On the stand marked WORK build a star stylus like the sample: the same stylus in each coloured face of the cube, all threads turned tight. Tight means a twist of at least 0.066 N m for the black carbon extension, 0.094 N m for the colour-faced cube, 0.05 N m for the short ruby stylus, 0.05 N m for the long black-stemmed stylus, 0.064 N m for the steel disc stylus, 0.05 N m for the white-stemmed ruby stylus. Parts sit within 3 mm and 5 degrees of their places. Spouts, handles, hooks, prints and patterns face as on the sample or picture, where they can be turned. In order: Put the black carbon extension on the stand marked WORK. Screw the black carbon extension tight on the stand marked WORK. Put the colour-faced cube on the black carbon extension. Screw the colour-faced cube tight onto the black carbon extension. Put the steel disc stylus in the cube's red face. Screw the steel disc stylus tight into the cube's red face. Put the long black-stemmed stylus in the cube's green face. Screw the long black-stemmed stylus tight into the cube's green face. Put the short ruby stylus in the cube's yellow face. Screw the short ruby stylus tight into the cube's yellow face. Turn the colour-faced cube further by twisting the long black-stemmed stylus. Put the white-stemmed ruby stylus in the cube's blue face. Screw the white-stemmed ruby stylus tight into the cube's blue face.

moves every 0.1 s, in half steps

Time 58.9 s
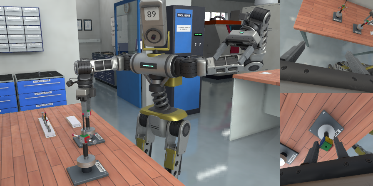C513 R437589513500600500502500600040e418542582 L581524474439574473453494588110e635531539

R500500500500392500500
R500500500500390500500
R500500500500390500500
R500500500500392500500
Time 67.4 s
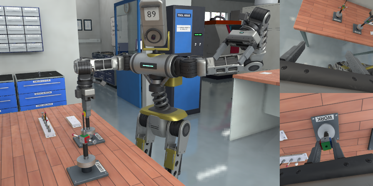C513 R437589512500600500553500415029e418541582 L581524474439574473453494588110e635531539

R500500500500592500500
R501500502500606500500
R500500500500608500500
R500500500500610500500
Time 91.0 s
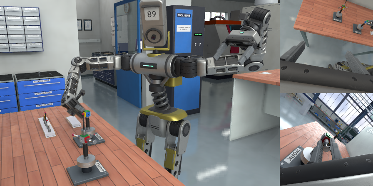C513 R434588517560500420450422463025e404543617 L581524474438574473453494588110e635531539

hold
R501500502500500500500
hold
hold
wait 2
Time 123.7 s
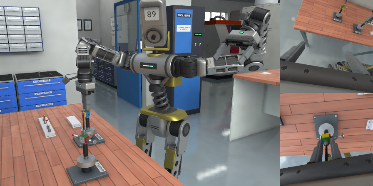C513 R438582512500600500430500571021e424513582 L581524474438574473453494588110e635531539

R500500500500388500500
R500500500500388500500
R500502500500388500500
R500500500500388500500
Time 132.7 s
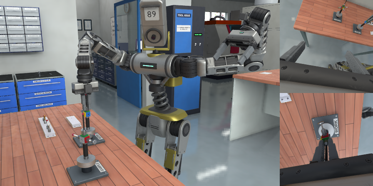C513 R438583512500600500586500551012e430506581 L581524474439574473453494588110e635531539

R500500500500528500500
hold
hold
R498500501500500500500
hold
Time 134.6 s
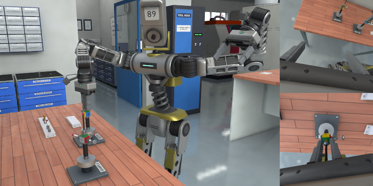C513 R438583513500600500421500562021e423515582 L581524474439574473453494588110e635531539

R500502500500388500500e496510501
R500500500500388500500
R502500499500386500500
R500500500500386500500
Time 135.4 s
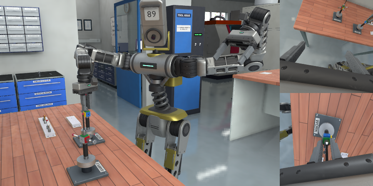C513 R438583513500600500451500413021e420522583 L581524474438574473453494588110e635531539

R500500500500392500500
R500500500500416500500
R500502500500446500488
R500500500500472500500
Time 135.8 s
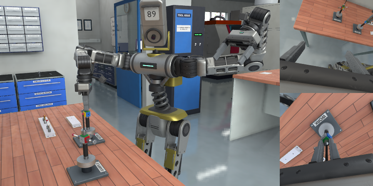C513 R438583513500600499512499401012e420524583 L581524474439574473453494588110e635531539

hold
hold
R500500500500548500500
R500500500500596500500
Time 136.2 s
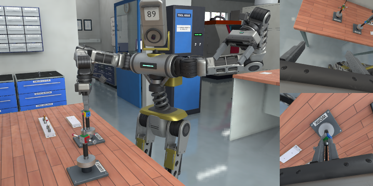C513 R438583512500600500502500400012e420523583 L581524474439574473453494588110e635531539

R500500500500610500500e506484498
R500500500500612500500
R500500500500612500500
R500500500500612500500
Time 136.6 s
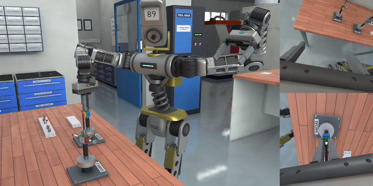C513 R438583512500600500426500433012e421521582 L581524474439574473453494588110e635531539

R500500500500612500500
R500500500500612500500e507482500
R500500500500612500500
R500500500500612500500
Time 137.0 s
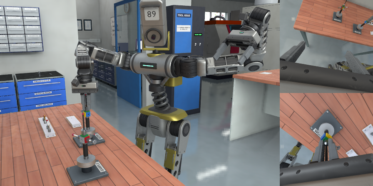C513 R438583512500600500401500512012e422517582 L581524474439574473453494588110e635531539

R500500500500612500500
R501500502500612500500
R500500500501612502500e513478498
R500500500501612502500
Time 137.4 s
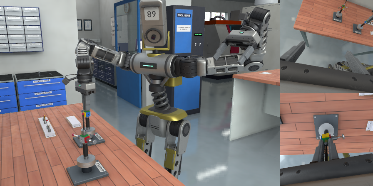C513 R438583512500600500444500583012e424514582 L581524474439574473453494588110e635531539

R500500500500612500500
R500498500500612500500
R500498500501612502500
R500498500500612500500
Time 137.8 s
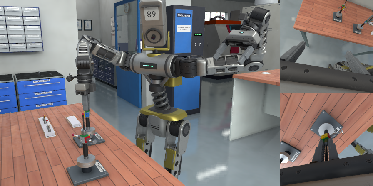C513 R438583512500600500526500597012e427510581 L581524474439574473453494588110e635531539

R500498500500612500500
R500498500500608500500
R500498500501584502500e519478496
R500498500501554502509
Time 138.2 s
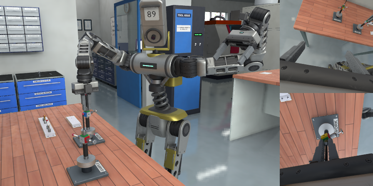C513 R438583512500600500586500552012e430506581 L581524474439574473453493588110e635531539

R500498500500528500500
hold
hold
hold
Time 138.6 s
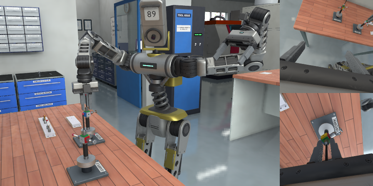C513 R438583512500600500591500541021e431505581 L581524474439574473453494588110e635531539

R501486502500492500511
R501464502500482500500
R500438500500466500500
R500420500500454500500
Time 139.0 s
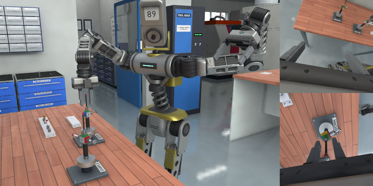C513 R438575513500600500585500553032e431503582 L581524474439574473453494588110e635531539

R498422501500454500500
R494436505498458501500
R476462515498458504500
R455486531494456509500
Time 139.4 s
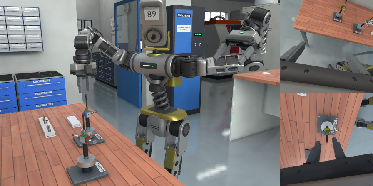C513 R435561514499600499562502579032e430499586 L581524474438574473453493588110e635531539

R430508547487440520500
R410524559482422533500
R403532564482414543500
R405536563486412548500
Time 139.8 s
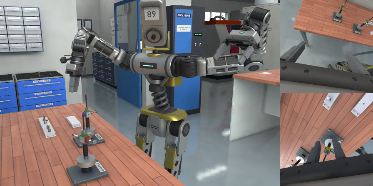C513 R417565526481596481509521597032e419499607 L581524474438574473453493588110e635531539

R409538562497410547500e450550607
R412540563509412546500e452572600
R412544565518414541500e462580593
R413544567526416535500e478566581
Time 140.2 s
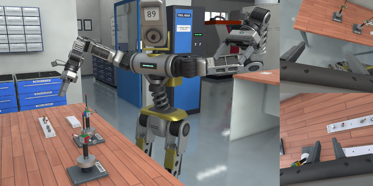C513 R397574540468588466440509580032e409513630 L581524474438574473453493588110e635531539

R417546569533418525500
R421546568537422517500
R428546564539426509500e495536524
R435544560539430499500e492534503
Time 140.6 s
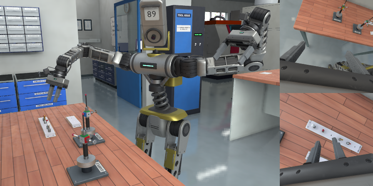C513 R379584555474593472406483531032e407523640 L581524474438574473453494588110e635531539

R438544561541432492500e490532487
R435550563539430486500
R436556565536430481500
R443558554528438484500
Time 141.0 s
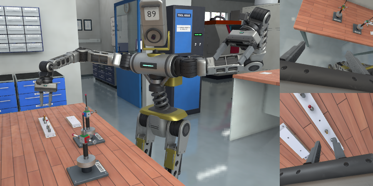C513 R365596569494600492403493476032e405529634 L581524474439574473453494588110e635531539

R455558541517450490500
R475548523508468497500
R492534509503484500500
R498518501500494500500
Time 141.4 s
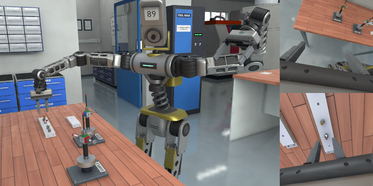C513 R359606575500600500413500451032e404534629 L581524474439574473453494588110e635531539

R499504498500498500500
hold
hold
R500508500
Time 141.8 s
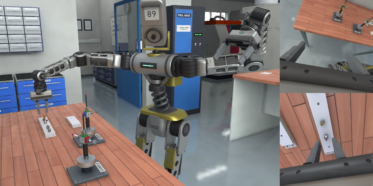C513 R359607575500600500413500450032e404535628 L581524474439574473453494588110e635531539

R500520500
R500534500
R500542500
R500536500
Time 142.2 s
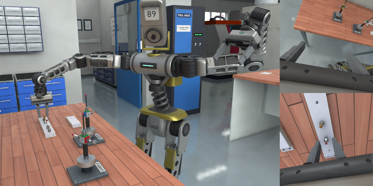C513 R359614575500600500413500450032e404538627 L581524474439574473453494588110e635531539

R499524498498500501492
R500514500
R500506500500500500477
hold
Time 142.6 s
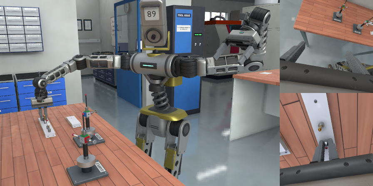C513 R359617574500600500413500450012e404539626 L581524474438574473453494588110e635531539

hold
hold
R500498500
R500488500
R503472498499496498500
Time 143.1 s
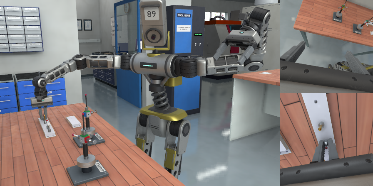C513 R359615574500600500413500450012e404539627 L581524474439574473453494588110e635531539

R516448488488490491500
R532430476480486483500
R551428462472480476500
R565436450466476471500
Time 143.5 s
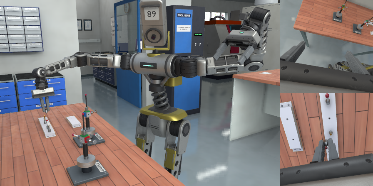C513 R368601568515597484421502439012e404536632 L581524474438574473453494588110e635531539

R570448446463476470500e503500518
R572458446461478471500e503504518
R571466448460480473500e502514516
R569472449458482474500e501516512
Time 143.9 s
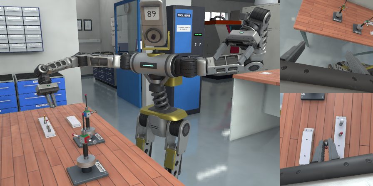C513 R384592556540583461432498426012e404537635 L581524474439574473453494588110e635531539

R565476450457484475500
R565480450455484476500
R568484450455486476500
R566486451453488477500
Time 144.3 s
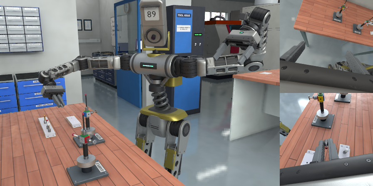C513 R398588545558557442440483422012e404543637 L581524474439574473453494588110e635531539

R568488450452488478500
R571492448453490480500
R573498444451492481500
R574502442450494482500e505550474
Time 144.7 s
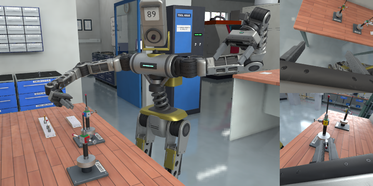C513 R414586533569523432441464428012e405553635 L581524474439574473453494588110e635531539

R576508441454496485500e508556464
R572510442459498488500
R554508455474498495500
R531502472489500498500
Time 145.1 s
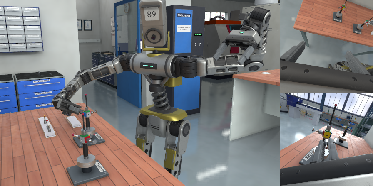C513 R428588522571501430439451437012e407564627 L581524474439574473453494588110e635531539

R515498486
R505500496
hold
hold
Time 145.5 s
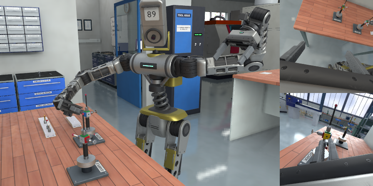C513 R429588521571500430439451438012e408565626 L581524474439574473453494588110e635531539

R505500494497500502500
R512498486494500505500
R515498484494500505500
R515498484495500504500
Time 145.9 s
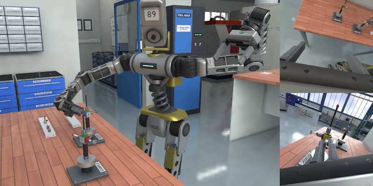C513 R431588518571500430440447440012e408566624 L581524474439574473453494588110e635531539

R510498487
R508500491
R508500494
R506500495506500495500
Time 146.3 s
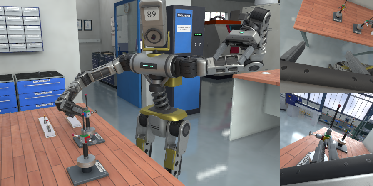C513 R433588516571500430440447440012e408567623 L581524474439574473453494588110e635531539

R502500496535500467500
R499500498564500435500e492476489
R499500498579500422500
R499500498582500419500
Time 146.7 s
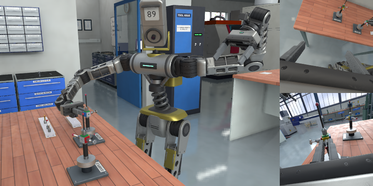C513 R433588516571500430431512429012e407563621 L581524474439574473453494588110e635531539

R499500498584500418500
R499500498584500418500e493472488
R499500498582502419500
R499500498582502419500
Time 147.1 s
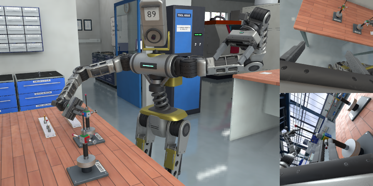C513 R434588516571500430463585462012e406557619 L581524474439574473453494588110e635531539

R499502498582500419500e496476485
R499502498582500419500
R499502498582502419500
R499502498584502418500e498476487
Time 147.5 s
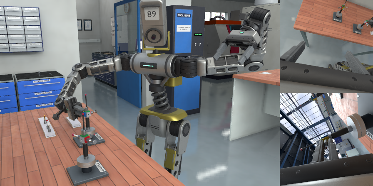C513 R434588516572500430522595522012e405552617 L581524474438574473453494588110e635531539

R499502498584500418500
R499502498582500419500
R499502498582502419500e500476483
R500502500584502418500
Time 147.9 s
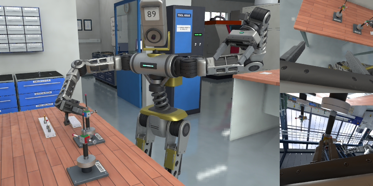C513 R434588516571500430566535567012e405547613 L581524474439574473453494588110e635531539

R500502500584500418500e500492497
R500502500582500419500e500504503
R500502500582500419500e500506503
R500502500582500419500e500506503
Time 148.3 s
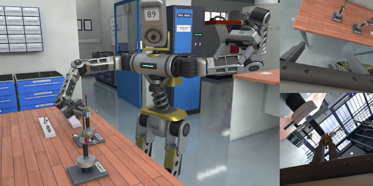C513 R434588516572500430560450562012e405546613 L581524474438574473453494588110e635532539

R500502500582500419500
R500502500584500418500e500496497
R500502500584500418500e500504503
R500502500584500418500
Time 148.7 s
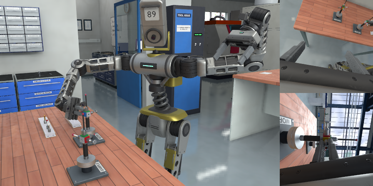C513 R434588516571500430511401511012e405546613 L581524474438574473453494588110e635531539

R500500500582500419500
R500500500576500424500
R500500500547500453500
R500500500518500484500
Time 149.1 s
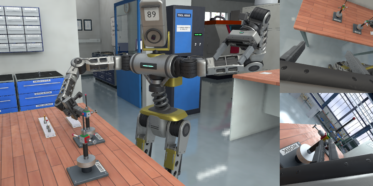C513 R434588516571500430468411468012e405543611 L581524474439574473453494588110e635532539

R500500500503500498500
hold
R500500500498500501509
hold
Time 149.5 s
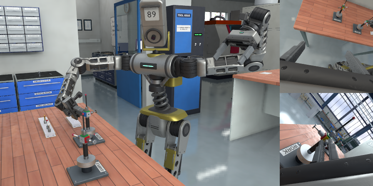C513 R434588516571500430468411468021e405543610 L581524474439574473453494588110e635532539

hold
hold
R500500500495500506500
R500500500467500532500
R500500500438500561500
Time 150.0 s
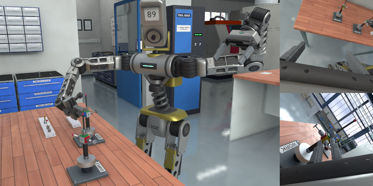C513 R434588516571500430478405478021e405544611 L581524474438574473453494588110e635532539

R498500501426500575500
R500500500423500577500e500516513
R500500500423500577500
R500500500423500577500
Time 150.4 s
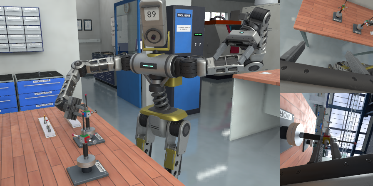C513 R434588516571500430534412534021e405549614 L581524474438574473453493588110e635531539

R500500500423500577500
R500500500423500577500
R500500500424500576500e502518509
R500500500423500574500
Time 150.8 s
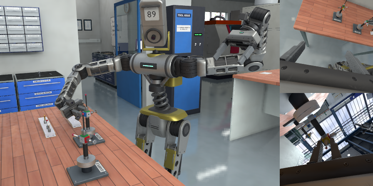C513 R434588516571500430568477569021e405554617 L581524474439574473453494588110e635531539

R500500500422500576500
R500502500423500577500
R500500500423500577500
R500500500423500577500e504518509
